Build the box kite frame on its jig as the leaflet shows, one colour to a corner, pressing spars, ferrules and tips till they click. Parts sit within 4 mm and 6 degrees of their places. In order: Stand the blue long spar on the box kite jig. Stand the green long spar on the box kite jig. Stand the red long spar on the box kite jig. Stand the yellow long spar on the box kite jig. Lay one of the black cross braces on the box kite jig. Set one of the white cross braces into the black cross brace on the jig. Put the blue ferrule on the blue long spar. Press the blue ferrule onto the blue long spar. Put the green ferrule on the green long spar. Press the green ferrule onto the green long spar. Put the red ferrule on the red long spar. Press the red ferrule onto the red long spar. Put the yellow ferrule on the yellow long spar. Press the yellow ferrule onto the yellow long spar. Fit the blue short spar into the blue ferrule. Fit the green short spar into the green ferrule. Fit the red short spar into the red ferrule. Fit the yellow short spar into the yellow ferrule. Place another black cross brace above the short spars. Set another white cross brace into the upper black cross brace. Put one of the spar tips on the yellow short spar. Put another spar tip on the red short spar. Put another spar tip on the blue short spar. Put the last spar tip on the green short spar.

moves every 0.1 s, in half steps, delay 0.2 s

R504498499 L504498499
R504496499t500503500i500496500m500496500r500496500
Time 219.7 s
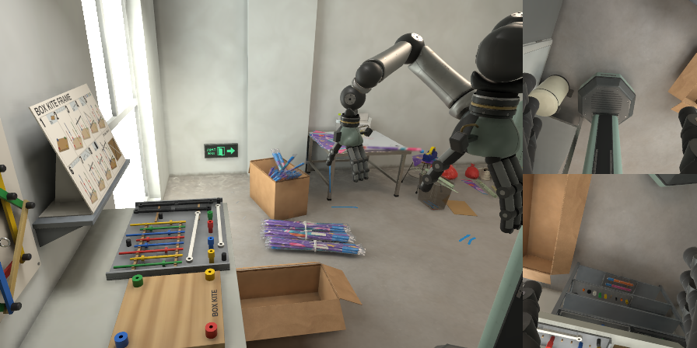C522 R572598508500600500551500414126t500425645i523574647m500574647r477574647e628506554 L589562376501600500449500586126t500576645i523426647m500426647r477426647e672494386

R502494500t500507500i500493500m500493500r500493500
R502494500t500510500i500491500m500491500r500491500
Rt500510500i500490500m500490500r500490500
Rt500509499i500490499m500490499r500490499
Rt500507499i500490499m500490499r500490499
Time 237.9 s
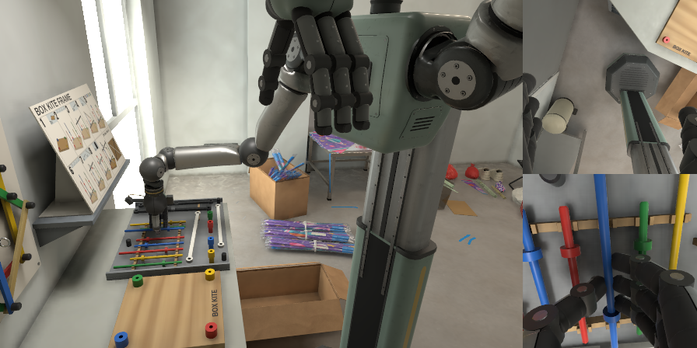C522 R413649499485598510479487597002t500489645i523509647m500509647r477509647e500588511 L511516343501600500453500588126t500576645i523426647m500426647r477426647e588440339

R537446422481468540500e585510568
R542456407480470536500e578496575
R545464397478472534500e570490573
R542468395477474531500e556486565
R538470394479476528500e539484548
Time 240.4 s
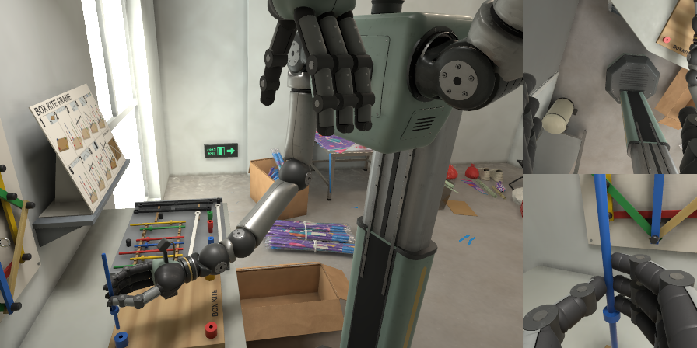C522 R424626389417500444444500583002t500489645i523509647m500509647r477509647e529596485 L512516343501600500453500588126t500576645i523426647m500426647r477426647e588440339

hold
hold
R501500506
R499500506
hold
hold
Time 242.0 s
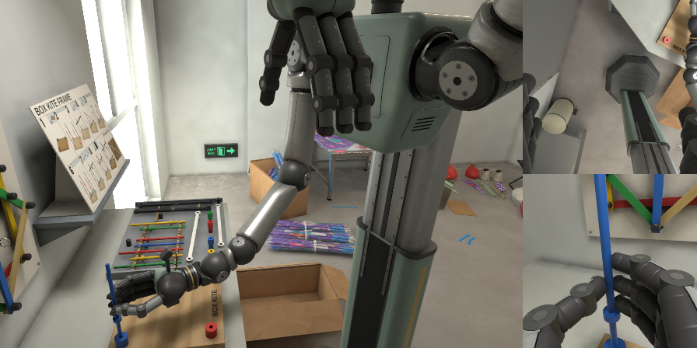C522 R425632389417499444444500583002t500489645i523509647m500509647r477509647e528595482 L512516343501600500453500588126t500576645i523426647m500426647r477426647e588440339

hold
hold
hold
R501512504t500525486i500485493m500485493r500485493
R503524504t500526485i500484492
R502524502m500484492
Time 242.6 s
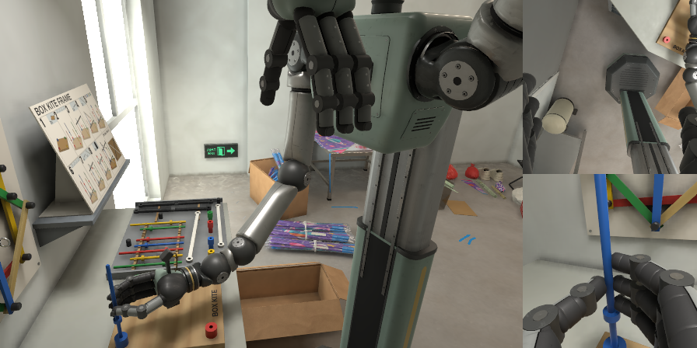C522 R425633389417499444444500583002t500489645i523509647m500509647r477509647e527595482 L512516343501600500453500588126t500576645i523426647m500426647r477426647e588440339

R500520502
R501518504
R503520506
R503514506
R503504504
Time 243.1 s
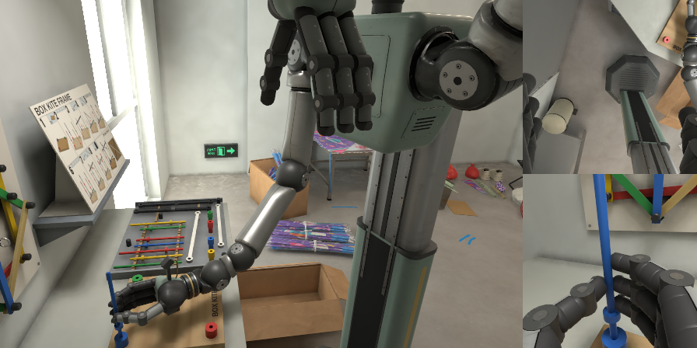C522 R425638389417497444444500583001t500489645i523508647m500508647r477508647e525594479 L512516343501600500453500588126t500576645i523426647m500426647r477426647e588440339

R503498504
R503494504e500502510
R503494504e497502507
Re498500502
hold
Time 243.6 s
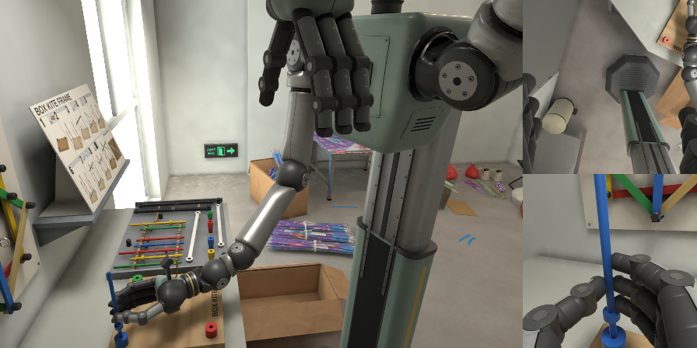C522 R425637389417499444444500583001t500489645i523508647m500508647r477508647e526595481 L512516343501600500453500588126t500576645i523426647m500426647r477426647e588440339

hold
R505494503t500520490i500488495m500488495r500488495
Rt500507497i500496498m500496498r500496498
R507494505t500499500i500501500m500501500r500501500
R512494508
R526494518t500499500
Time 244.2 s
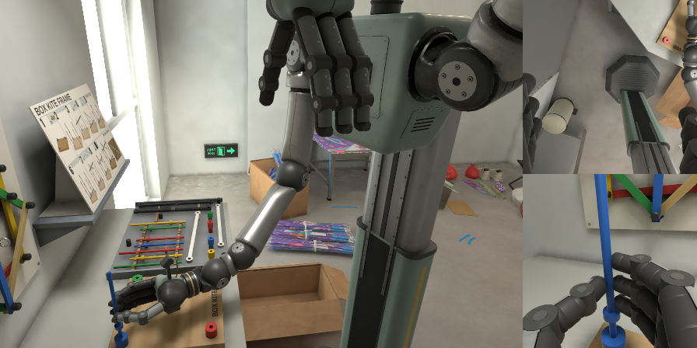C522 R425637389417499444444500583004t500488645i523510647m500510647r477510647e527595481 L512516343501600500453500588126t500576645i523426647m500426647r477426647e588440339

R538498532502502498500i500500499m500500499r500500499
R545502561506504489500t500497500i500503500m500504500r500504500
R542504586512508477500t500497500i500505500m500505500r500505500e556504587
R519506604520512466500i500504500e546500589
R490506605525512459500t500498500
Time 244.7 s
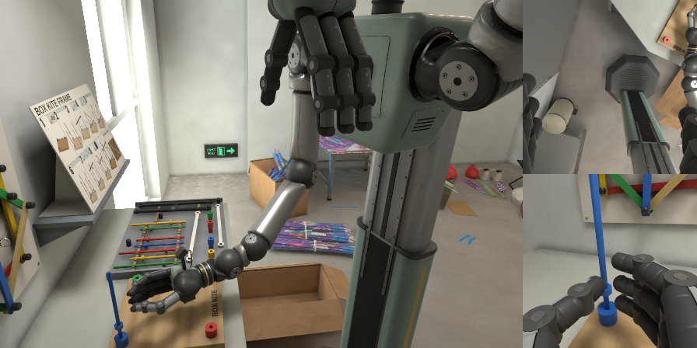C522 R435638402416510447447500585009t500486645i523513647m500513647r477513647e538597495 L512516343501600500453500588126t500576645i523426647m500426647r477426647e588440339

R472506607526514453500
R467506601524516451500
R470506595524516451500
R470508593525516447500e465500508
R471506586523516445500e454502492
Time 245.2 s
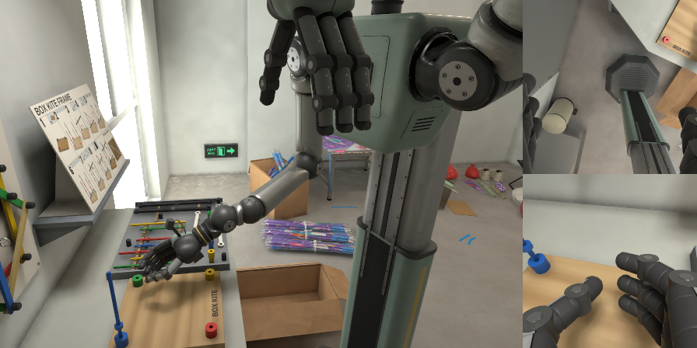C522 R429641430424556466459500591013t500484645i523515647m500515647r477515647e541596509 L512516343501600500453500588126t500576645i523426647m500426647r477426647e588440339

R470504583521516446500e450504470
R473508576519516446500
R477512563517516446500
R481516552516516444500
R483518540514516445500
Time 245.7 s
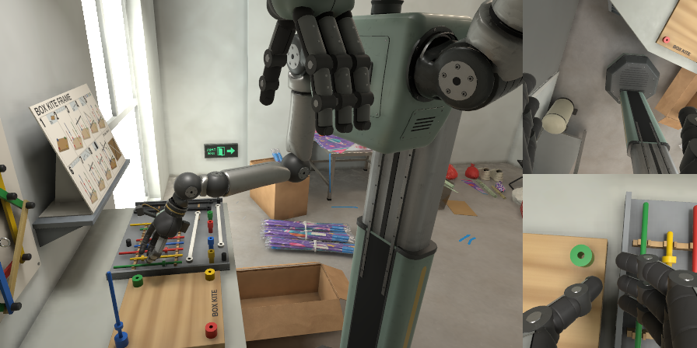C522 R421644454464593491475500597013t500484645i523515647m500515647r477515647e527596499 L512516343501600500453500588126t500576645i523426647m500426647r477426647e588440339

R488516523510512452500
R492514514507510462500
R499514506506506475500
R500510502503504485500
R502508502
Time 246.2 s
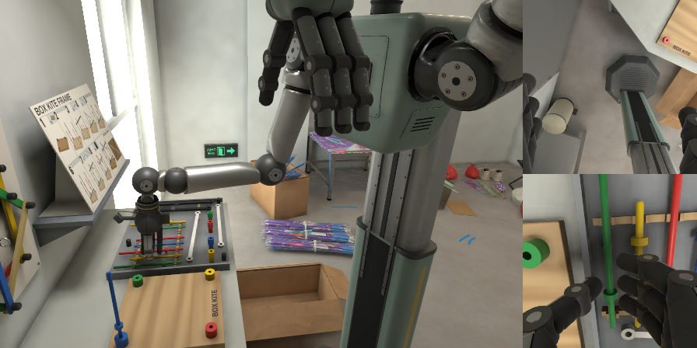C522 R419649459497600499484500599013t500484645i523515647m500515647r477515647e508592488 L511516343501600500453500588126t500576645i523426647m500426647r477426647e588440339

R502506502
hold
hold
hold
hold
R500516500
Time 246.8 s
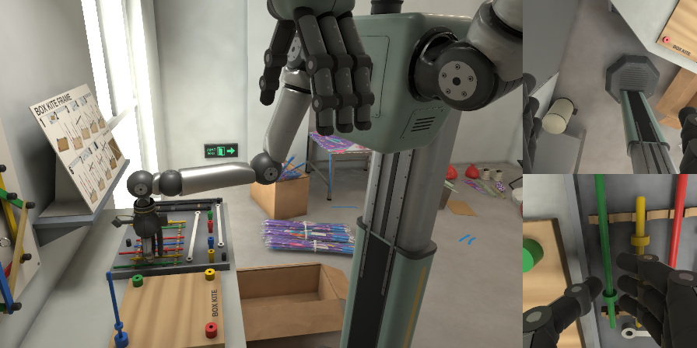C522 R419651459500600500485500599013t500484645i523515647m500515647r477515647e507591487 L512516343501600500453500588126t500576645i523426647m500426647r477426647e588440339

R500532500
R500528500
R500514502
R502508502
hold
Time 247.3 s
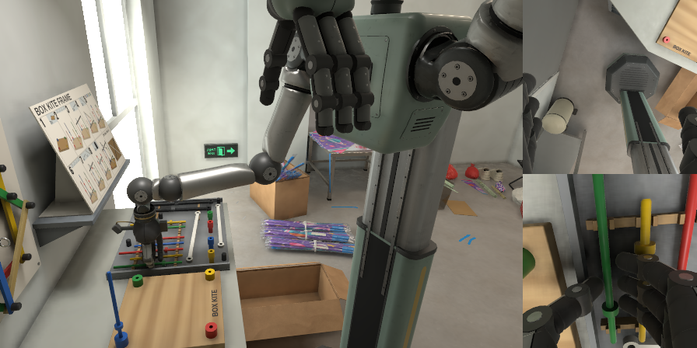C522 R419656459500600500485500599012t500485644i523514647m500515647r477515647e506591487 L512516343501600500453500588126t500576645i523426647m500426647r477426647e588440339

hold
R502500500t500497501
Rt500499501i500498500m500498500r500498500
Rt500503501i500495500m500495500r500495500
R502502500m500495500r500495500
Rt500499501i500495500m500495500r500494500
Rt500497500i500498500m500494500r500494500
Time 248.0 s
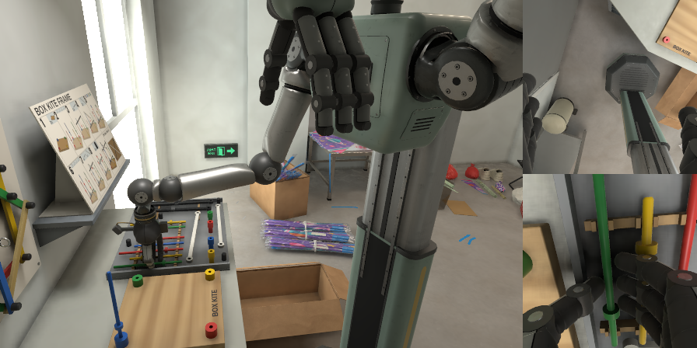C522 R419657459500600500485500599006t500488645i523511647m500511647r477511647e506591486 L512516343501600500453500588126t500576645i523426647m500426647r477426647e588440339

Rt500507497i500496498m500496498r500496498
Rt500516493i500493497m500494496r500494496
R502498500t500522489i500491496m500491495r500491495
R502488500i500491496
R502478502498498502500i500490496m500490496r500490496
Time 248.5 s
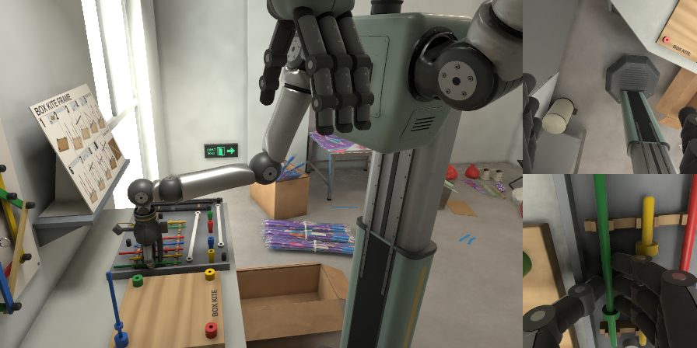C522 R419657459500600500485500599002t500489644i523510646m500510646r477509646e506591486 L512516343501600500453500588126t500576645i523426647m500426647r477426647e588440339

R502468502496496513500t500518491
R502460502496494523500
R506452499493490538500
R508448497488486549500
R511448494485484553500
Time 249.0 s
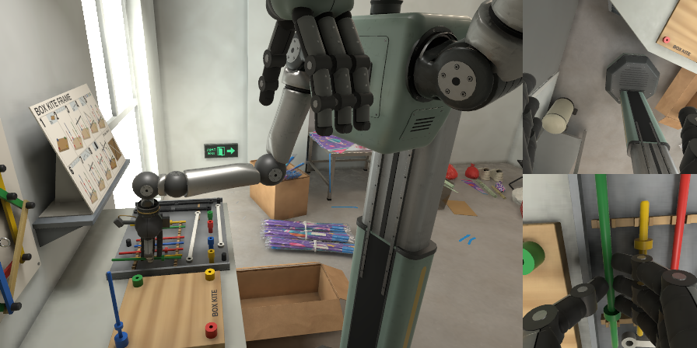C522 R419649458487599497481500598002t500490644i523510646m500510646r477509647e516594491 L512516343501600500453500588126t500576645i523426647m500426647r477426647e588440339

R510450488484484556500e590508549
R510456478484486556500e582500552
R511460470481484554500e579496543
R509462468479484553500e569494532
R506464464477484553500e558492528
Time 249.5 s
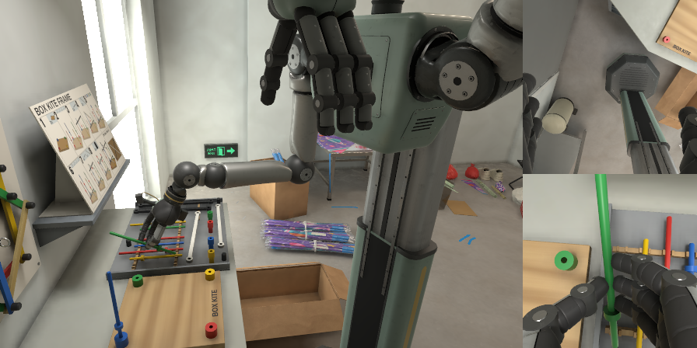C522 R421635454442579480467500594002t500490644i523510646m500510646r477509646e540596503 L512516343501600500453500588126t500576645i523426647m500426647r477426647e588440339

R498468464475484553500e541492523
R492470465475484553500e522494518
R488476468473486552500e502498514
R488482470472486550500
R490492479475486541500
